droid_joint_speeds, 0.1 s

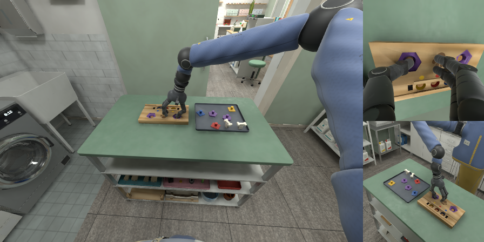R joints 111 17 -114 99 -54 19 86, 768 97 51, 1 26 -97, 1 97 26, 48, tips 0 -35 176, 15 35 178, -15 35 178. Torso joints 593. Base. Camera 140 1 556, 74 4 -67, 6 -100 0

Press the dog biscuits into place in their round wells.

[-0.01, 0.01, 0.01, 0.01, 0.00, -0.01, 0.00, 0.66, 0.000, 0.000, 0.000, 0.000, 0.000, 0.000, 0.000, 0.000, 0.000, 0.002, 0.000, 0.000, 0.00]
